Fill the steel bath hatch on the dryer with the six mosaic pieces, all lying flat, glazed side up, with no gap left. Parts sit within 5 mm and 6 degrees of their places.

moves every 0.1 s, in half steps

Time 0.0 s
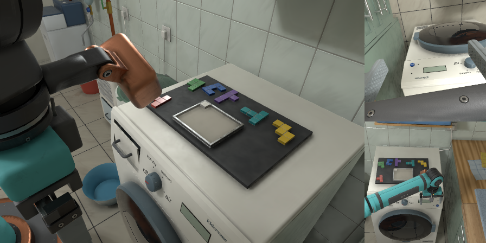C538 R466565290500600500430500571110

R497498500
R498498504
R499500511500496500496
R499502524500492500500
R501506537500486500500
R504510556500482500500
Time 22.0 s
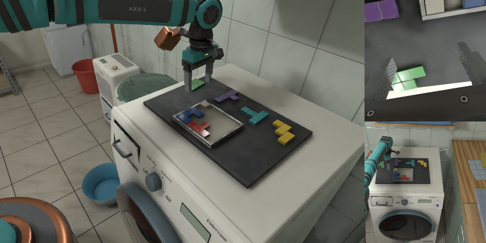C538 R514605432500600499429500430084

R499518601501492502500
R498522571501494502503
R497516535
R498504514502498499500
hold
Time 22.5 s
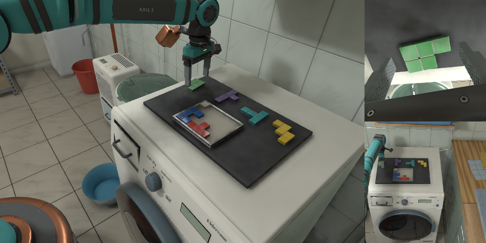C538 R514609447500600500432499427087

R497496500
R497498500
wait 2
R497510500
R497522500500498500500
R497528500
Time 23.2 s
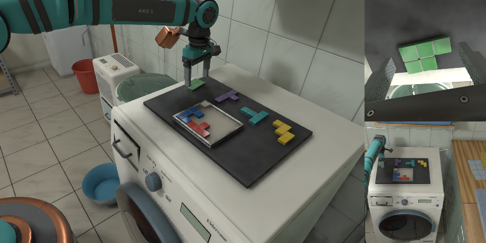C538 R514611447500600500432500426087

R499524498
R497514500
R497506500
hold
hold
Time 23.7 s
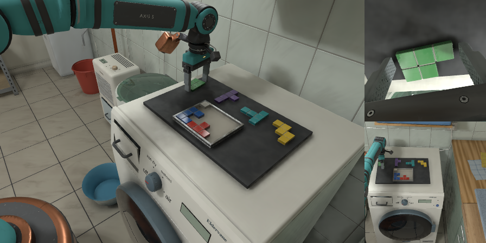C538 R514615447500600500433500426087

R499498498500500500476
hold
hold
R498498501
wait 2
R497498500
hold
R497500500
hold
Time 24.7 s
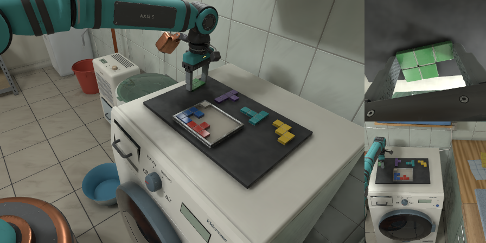C538 R514615447500600500433500426073

hold
R497484500
R498468497500502500500
R497452487500514500500
R500448472500532500500
R504456448499562498500
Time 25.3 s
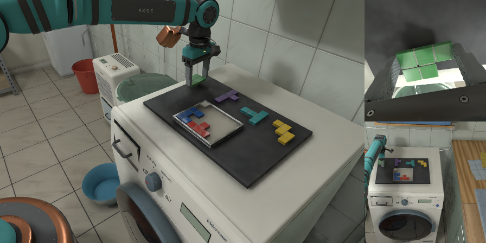C538 R514608445499600500427500432073

R507468425499586498500
R507480410500604497500
R507490403502612499500
R508498401500616500500
R508500401500616500500
